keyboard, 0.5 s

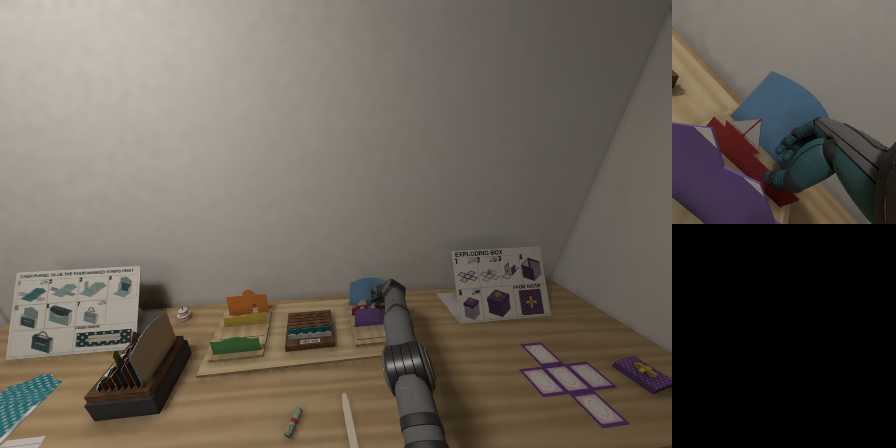R 163 654 736, -2 99 17, -11 -17 98, 24, tips 13 21 105, 18 58 105, 4 58 105. Base. Camera 744, 0 38 92, 100 0 0

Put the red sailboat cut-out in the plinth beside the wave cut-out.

> d1 f24 w1 x16 thumb 0 8 -1 index 0 -9 0 middle 0 -8 0
